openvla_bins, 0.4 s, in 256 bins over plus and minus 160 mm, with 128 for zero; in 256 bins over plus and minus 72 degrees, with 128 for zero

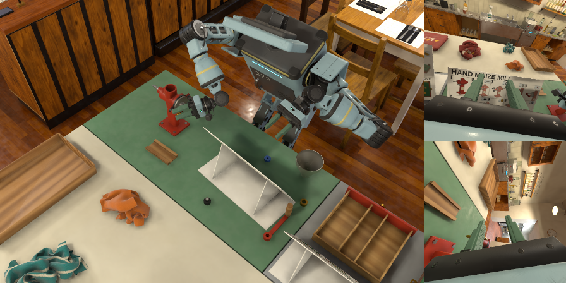R -157 -120 1771, -95 32 4, -19 -45 -87, 44. L 230 -39 1523, -74 67 -5, -60 -62 51, 49. Base. Camera 1501, 0 -65 -76

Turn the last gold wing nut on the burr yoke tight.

133 121 129 128 128 128 101 128 128 128 128 128 128 113 128 128 128
